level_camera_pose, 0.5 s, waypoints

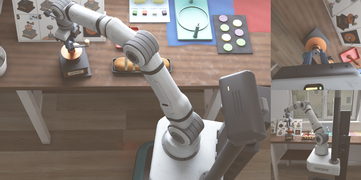R -249 1344 988, 0 100 -1, 42 1 91, 26. Base. Camera 1533, 2 87 49, 100 -2 0
R438836497500600499542501591026 B500500500

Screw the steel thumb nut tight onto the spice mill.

R438836497500600499533501595038
